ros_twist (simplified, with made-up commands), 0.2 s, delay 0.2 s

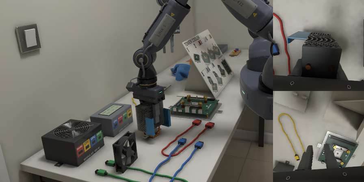R 476 -178 241, 0 0 -100, -99 -14 0, 24. L 513 198 70, 0 0 -100, 84 -54 0, 44. Base. Camera 320 1186 500, 22 -93 -31, -98 -20 -10

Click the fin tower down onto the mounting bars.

right_twist: {linear: {x: 0.003, y: -0.049, z: 0.001}, angular: {x: 0.00, y: 0.00, z: 0.00}}
right_gripper: {position: 0.024}
left_twist: {linear: {x: -0.001, y: 0.002, z: 0.036}, angular: {x: 0.00, y: 0.00, z: 0.00}}
left_gripper: {position: 0.034}
cmd_vel: {linear: {x: 0.000, y: 0.000}, angular: {z: 0.00}}
